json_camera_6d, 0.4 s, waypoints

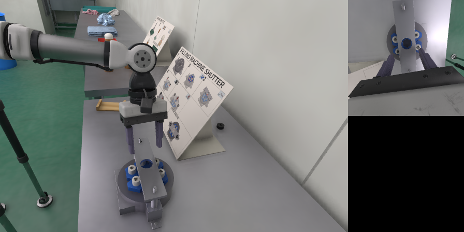R -75 78 530, 0 95 32, -89 15 -43, 66. Base. Camera 503, 8 -83 -56
{"arm": {"position": [-0.075, 0.078, 0.530], "rotation": [0.454, 0.287, -0.843, -0.891, 0.151, -0.428], "gripper": 0.066}, "base": [0.000, 0.000, 0.000]}

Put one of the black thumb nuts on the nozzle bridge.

{"arm": {"position": [-0.077, 0.018, 0.590], "rotation": [0.823, 0.224, -0.522, -0.567, 0.277, -0.776], "gripper": 0.048}, "base": [0.000, 0.000, 0.000]}
